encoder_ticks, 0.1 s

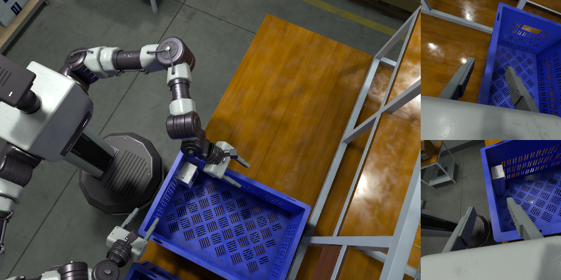R joints 123 55 -122 103 -26 47 -104, 506 -138 224, -2 82 -57, 100 2 0, 64. L joints 112 23 -101 88 -66 -26 -27, 728 124 221, 77 2 -63, 2 -100 0, 64. Torso joints 739. Camera 726 -101 1264, -14 27 -95, 89 45 0
3446,2672,661,3224,1756,2586,862,64,3320,2311,893,3053,1294,1747,1743,64,739

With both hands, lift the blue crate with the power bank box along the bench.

3409,2672,660,3240,1774,2545,852,54,3288,2309,883,3044,1325,1722,1729,54,740
